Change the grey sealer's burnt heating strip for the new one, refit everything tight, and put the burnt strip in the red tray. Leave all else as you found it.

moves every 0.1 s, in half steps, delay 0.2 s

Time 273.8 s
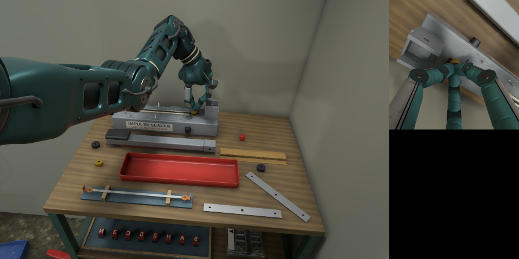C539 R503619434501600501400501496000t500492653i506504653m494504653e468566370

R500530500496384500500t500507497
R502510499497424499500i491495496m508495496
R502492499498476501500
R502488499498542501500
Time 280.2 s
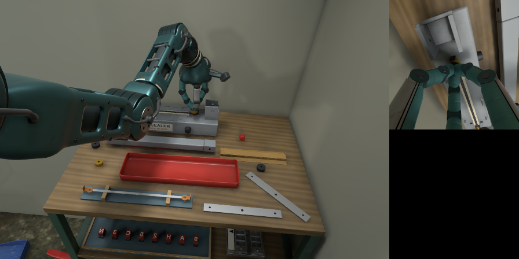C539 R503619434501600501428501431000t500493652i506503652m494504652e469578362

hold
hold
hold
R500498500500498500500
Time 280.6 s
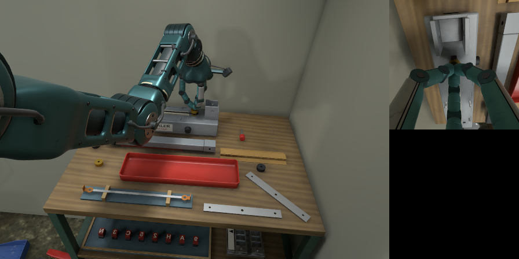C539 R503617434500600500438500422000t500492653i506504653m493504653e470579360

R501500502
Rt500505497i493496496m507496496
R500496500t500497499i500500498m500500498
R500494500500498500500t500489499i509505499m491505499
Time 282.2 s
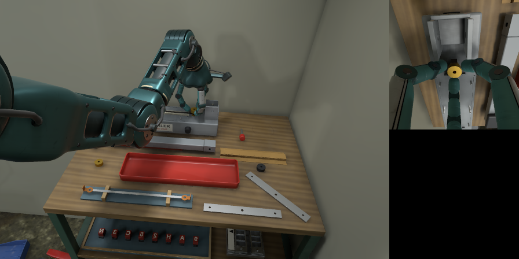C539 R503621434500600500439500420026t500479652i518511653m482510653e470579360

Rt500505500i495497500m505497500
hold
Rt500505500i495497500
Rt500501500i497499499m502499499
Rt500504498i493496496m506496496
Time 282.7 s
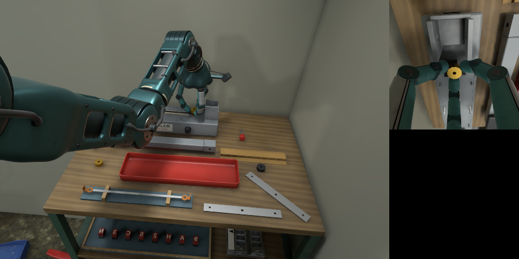C539 R503622434500600500439500420020t500482653i516509653m484509653e470580360

Rt500506497i492495495m508495495
hold
Rm507496497
hold
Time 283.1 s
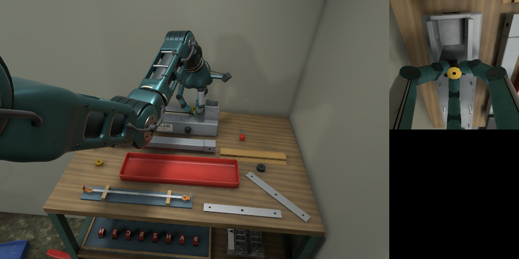C539 R503622434500600500439500420018t500483652i515509653m485509652e470580360

Ri493496497
hold
hold
R500496500
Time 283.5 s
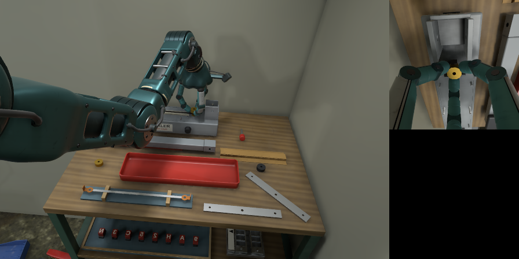C539 R503622434500600500439500420018t500483652i515509652m485509653e470580360

R500492500
hold
hold
hold
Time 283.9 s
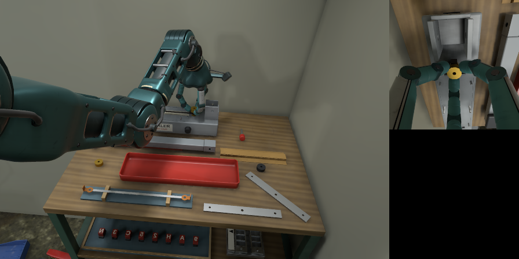C539 R503621434500600500439500420018t500483652i515509653m485509653e470579360

R499482498
R497468499
R489460494500498500500
R475466487500496500500
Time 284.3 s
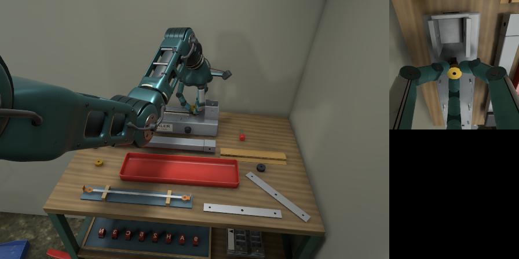C539 R503618434500600500439500420018t500483652i515509653m485509653e470579360

R450480476500492500500
R428496467500488500500
R413504458500484500500
R406504452498484501500
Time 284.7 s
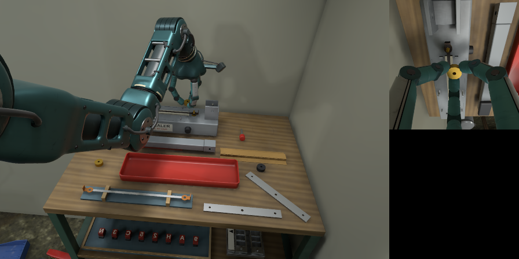C539 R496613430501600501443501418018t500483652i515509653m485509653e468581359

R404508449498484501500
R408510447498484501500
R411514444499484503500
R412514441499484503500
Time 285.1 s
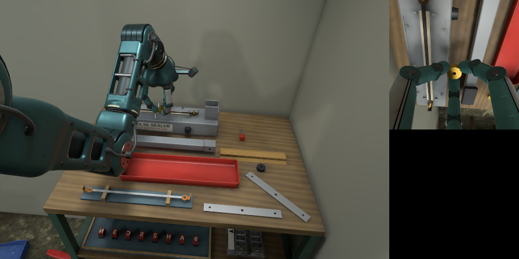C539 R476614421501600501453501412018t500483652i515509653m485509653e458591351

R414518440498482501500
R415520437498482501500
R417524437498484501500
R420526435498484501500
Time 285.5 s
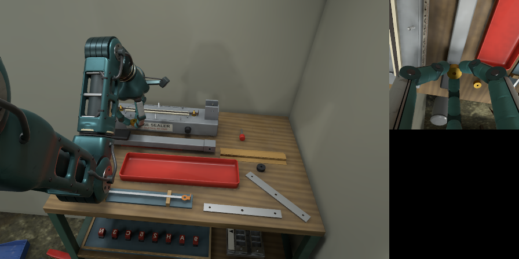C539 R458617408500600501464501407018t500483652i515509653m485509653e450599341

R422530434500482500500
R425534431500482500500
R429538431498484501500
R435540435499484503500
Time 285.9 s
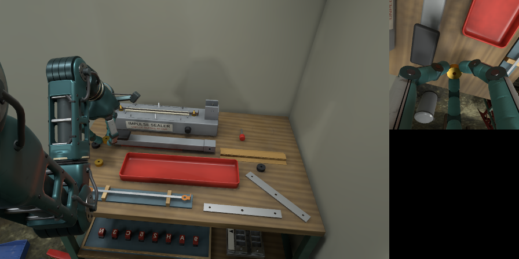C539 R441623395501600501476501403018t500483652i515509653m485509653e444605327

R450544448499488503500
R467548465500492500500
R482544484500496500500
R493536494
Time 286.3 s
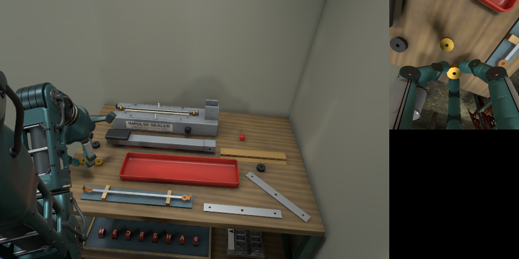C539 R428632382500600500486501401018t500483652i515509653m485509653e443609313

R500518500i493497497
hold
R500500500i493497497
Ri493497497
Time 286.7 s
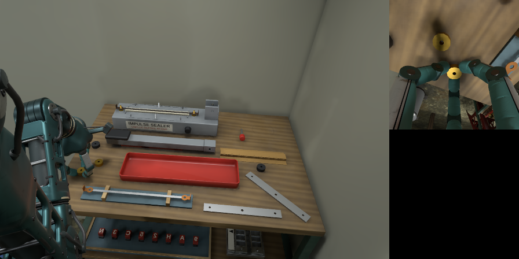C539 R427638381500600500487500401018t500483652i515509653m485509653e444610308

Rt500504498i494498498m506496497
Rt500501499i498499499m502499499
Rt500499500i501500500m499500500
Rt500499500i501501500m499501500
Rt500498500i502501500m498501500
Rt500498500i502501500m498501500
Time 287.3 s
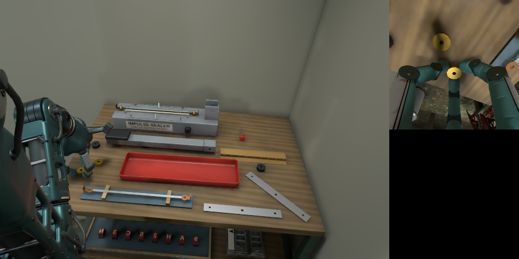C539 R427638381500600501487501401020t500482652i516509653m484509653e444610308

Rt500496500i505503500m496502500
Rt500496500
Ri503502500
hold
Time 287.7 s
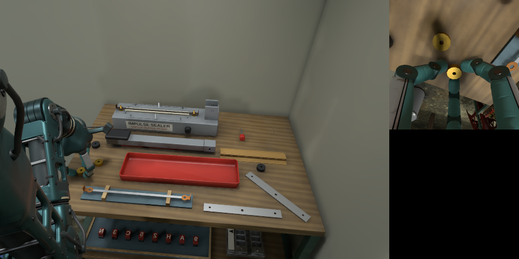C539 R427638381500600500487500401026t500479652i519511653m481511653e444610308

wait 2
R500490500
R500480500
R500476500
R500478500
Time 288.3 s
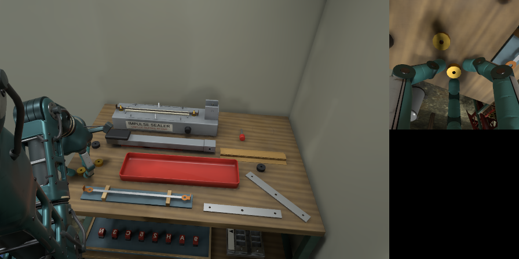C539 R427637381500600500487500401030t500476652i521512653m480512653e444610308

R501486502
hold
R500500500
hold
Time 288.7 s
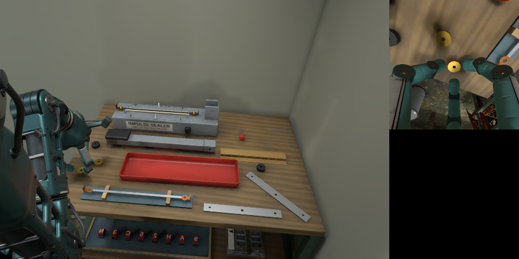C539 R427633381500600501487501401031t500476652i521512653m480512653e443610310

hold
Rt500491503i507504503m492504503
Rt500472506i524514505m475514505
Rt500452503i541524503m459524503
Rt500453497i544525497m456525497
Rt500467494i531518494m469518494
Rt500483495
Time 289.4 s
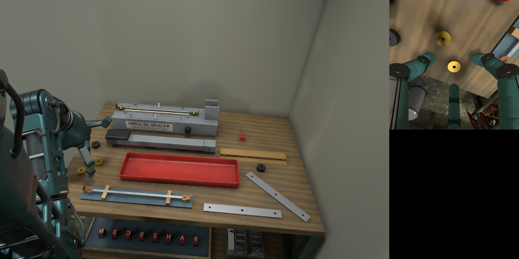C539 R427633381500600500487500401082t500449658i542524658m458524658e443610310

hold
hold
Rt500501500
Rt500501500
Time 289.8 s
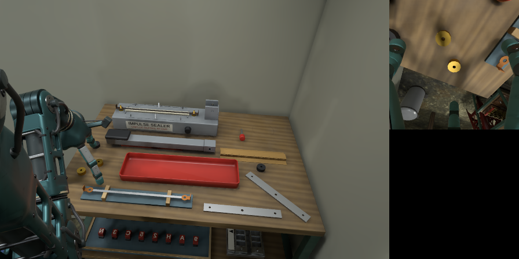C539 R427633381500600500487500401148t500415652i572542652m428542653e443610310

R500498500t500506500i497498500m503498500
R500486500t500511500i492495500m508496500
R501472502t500512500i489494500m511494500
R502464505500502500500t500510500i490494500m510494500
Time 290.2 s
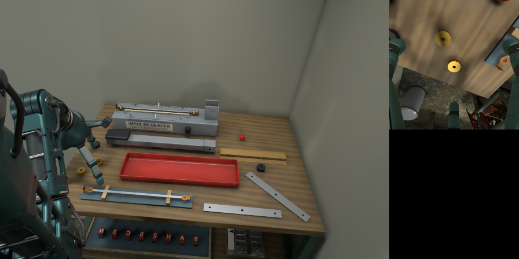C539 R427633381500600500487500401148t500417652i572542652m428542652e443610310

R506464508500504500500t500507500i490494500m510494500
R508468514500506500500t500505500i490494500m510494500
R513472518500508500500t500505500i490494500m510494500
R514478522498510501500t500506500i490494500m510494500
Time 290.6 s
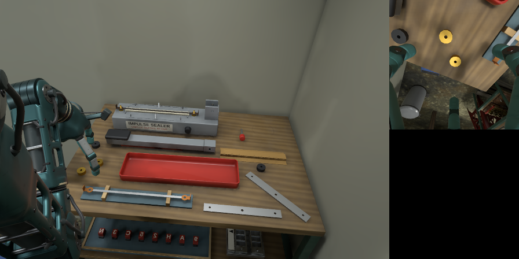C539 R427627382500600501486501401121t500431652i559534652m441534653e442609314

R515482524498512501500t500507500i489494500m510494500
R516486526500512500500t500508500i489494500m510494500
R516490526500512500500t500509500i490494497m510494498
R518492525500512500500t500509500i490494492m510494493
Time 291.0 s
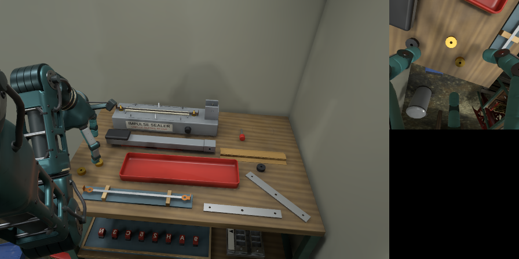C539 R430622386500600500479500402097t500438652i547527652m453527652e441607321

R518492525499512498500t500509500i490494487m510494489
R519492527501512497500t500510499i490494487m511494486
R519492527502512499500t500512493i490494492m510494491
R519494527500512500500t500512489i491495496m509495495
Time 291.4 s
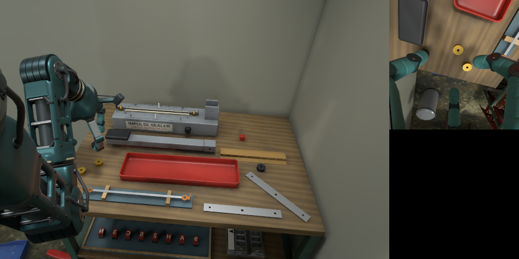C539 R434620391500600500470500405068t500449652i533519645m466519646e440606327

R518494525500512500500t500512486i491495499m508495499
R519494527500512500500t500511490i490494499m510494499
R520494526500512500500t500509495i496497500m505497500
R518494525500512500500t500507499i496497500m505497500
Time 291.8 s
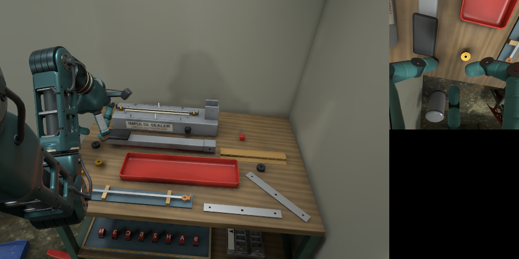C539 R438618397500600500462500408040t500465642i521512637m478513637e441604332

R520494524500514500500t500505500m503498500
R520494526502514499500t500504500
R520496526502512499500t500506500
R520496524500512500500t500506500
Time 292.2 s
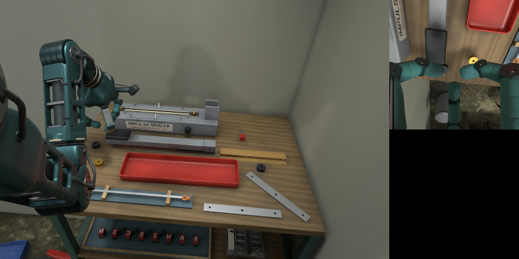C539 R442617402500600500453500412024t500475637i515509637m485509637e442601337

R520496524500512500500t500505500
R520496526500512500500t500501499i497499499m502499499
R522496525500512500500t500502498i495497497m504497497
R522496525502512499500t500501500i500500501m499500500
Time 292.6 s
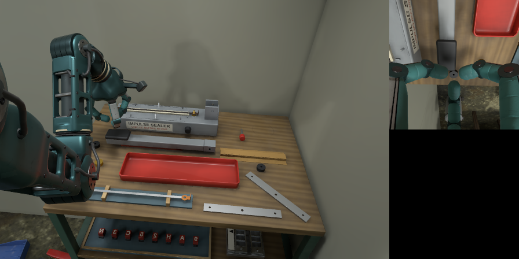C539 R446616408500600500445500416018t500482637i514508637m486508637e443599341

R522498525502512499500i502501501
R521498523500512500500
R521498523500512500500
R522498525500512500500
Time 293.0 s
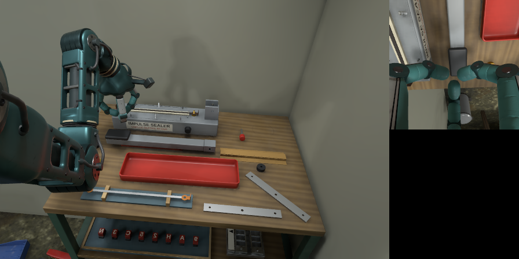C539 R451616413500600500438500421015t500483636i513507636m487508636e444596345

R522498525500512500500
R524500524500512500500
R523500522502512499500
R523500522502514499500
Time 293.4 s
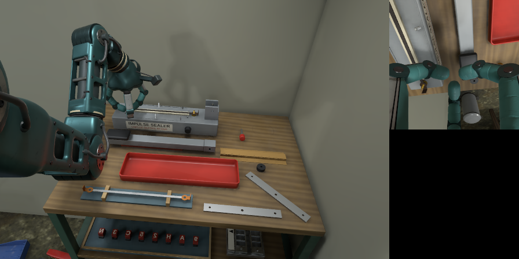C539 R456615418500600500432500427017t500483636i514508637m486508636e446593350

R524500524500514500500
R524502524500512500500
R524502524500512500500
R525502522500512500500
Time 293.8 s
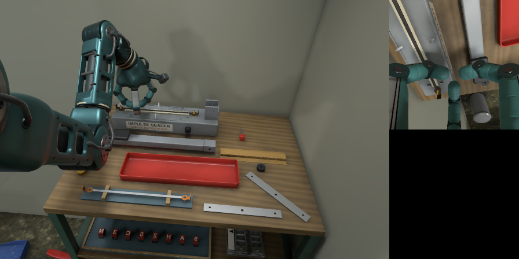C539 R461615423500600500425500434017t500483636i514508637m486508636e448590354

R525500522502512499500
R525502522502512499500
R523502522500512500500
R526502523500512500500
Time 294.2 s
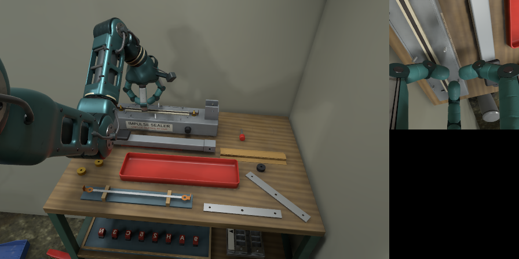C539 R466616428500600500419500441017t500483636i514508637m486508636e450586357

R526502523500512500500
R525504522500512500500
R523502522502512499500
R522502521502512499500
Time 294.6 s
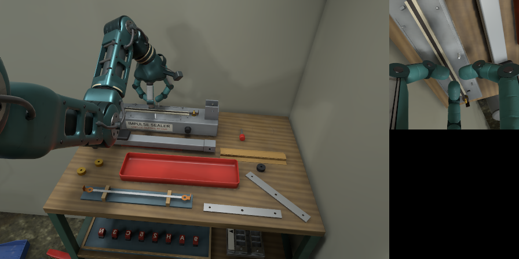C539 R471616432500600500415500448017t500483636i514508637m486508636e452582362

R522502519500512500500
R514500511
R504500505
hold
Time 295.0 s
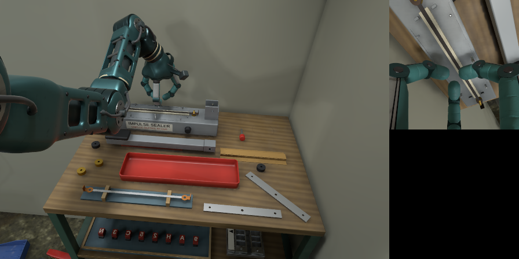C539 R476617437500600500410500456017t500483636i514508637m486508636e454577365

hold
R499524498
R499548498
R500552500
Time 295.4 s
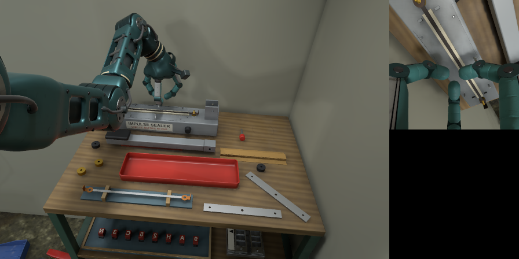C539 R477617437500600500410500457017t500483636i514508637m486508636e455576366

R500540500501500497500
R500522500
hold
R500500500
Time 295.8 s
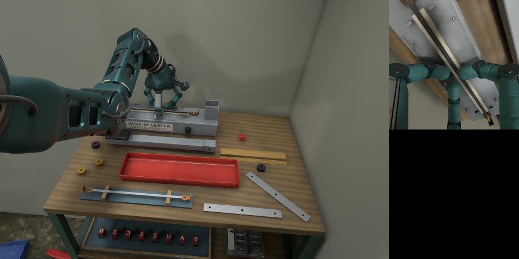C539 R477627437501600500410501457017t500483636i514508637m486508636e454578365

hold
R500500500t500503500i498499500m502499500
Rt500505500i496498500m504498500
Rt500505500
Rt500504500i496498500m504497500
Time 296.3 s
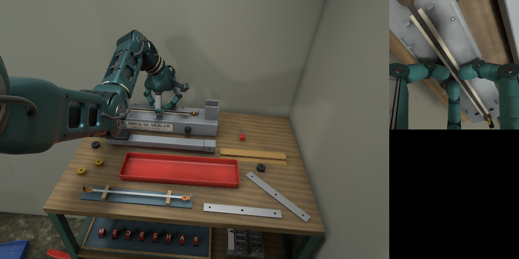C539 R477627437501600500410501457016t500484636i514508636m486508636e454578364

Rt500504500i496498500m504497500
Rt500505500i499500500m504497500
Rt500501499i498499499m501499499
Rt500502497i495497496m503498496
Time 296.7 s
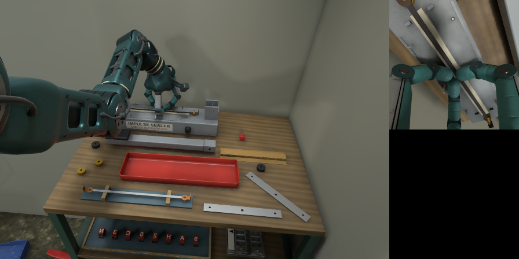C539 R477627437501600500410501457007t500489637i511506637m490506637e454578364

Ri493496495m504498496
Ri494496496
hold
hold
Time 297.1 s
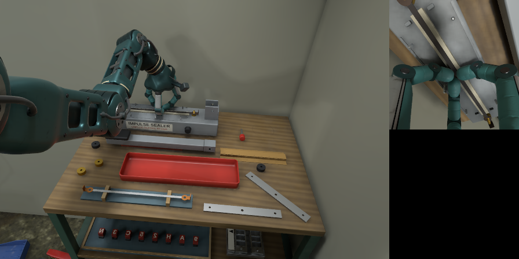C539 R477627437501600500410501457006t500490636i512507637m491505636e454578364

R500490500
R500480500
R501472502
R500470500
R500470500
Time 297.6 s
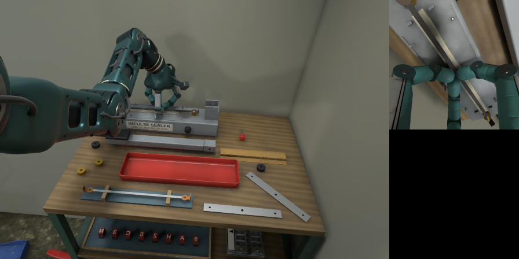C539 R477625437501600500410501457004t500491635i512507638m493504635e454578364

R499472498
R500474500
R500472500
R502468495
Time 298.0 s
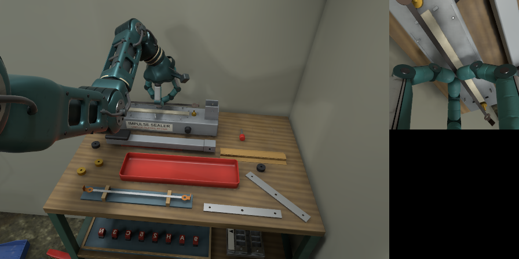C539 R477619437501600500410501457004t500491635i512507638m493504635e454577365

R507466486
R519476465
R530490445498498501500
R540508423
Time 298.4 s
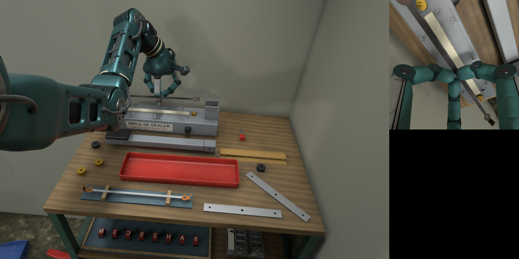C539 R477613436501600500410501457004t500491635i512507638m493504635e455576366

R545518410
R545526401
R543530401500498500500
R538536404
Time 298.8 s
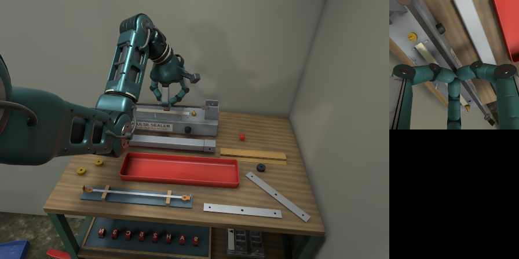C539 R485613421501600500410501456004t500491635i512507638m493504635e458587356

R536542405
R532544411
R529544419
R520536436
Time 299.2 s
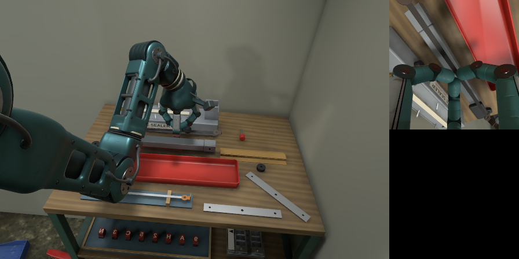C539 R493620400500600501411501455004t500491635i512507638m493504635e461599339

R513526457
R506512480
hold
hold
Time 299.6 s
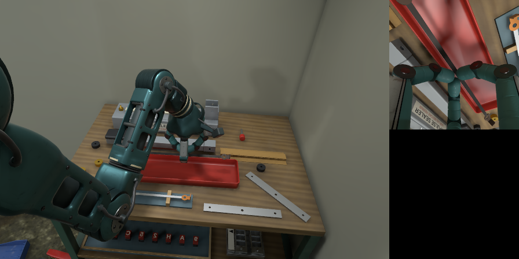C539 R497628387500600501411501455004t500491635i512507638m493504635e460605327

hold
hold
R504522500
R507542501
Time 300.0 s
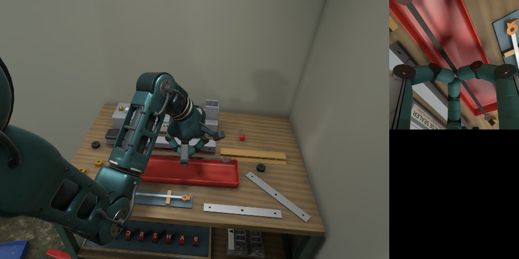C539 R498628386500600500411501455004t500491635i512507638m493504635e460605326

R506548499
R503542501
R500536500
R500528500
